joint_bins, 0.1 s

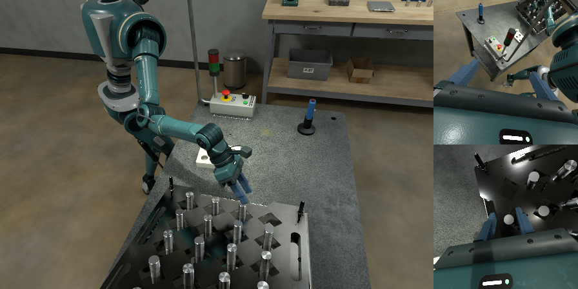R joints -35 43 89 69 -140 70 -28, 20 -864 169, 17 -58 -79, -77 -58 26, 42. L joints 86 35 -49 88 -55 92 -31, 440 71 488, -20 -77 -61, -98 16 12, 110. Torso joints 438. Base. Camera -307 -1220 827, 40 61 -68, 81 -59 -5

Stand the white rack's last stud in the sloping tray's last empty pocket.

129 119 127 145 131 134 132 98 128 128 128 128 128 128 128 255 128 128 128 128
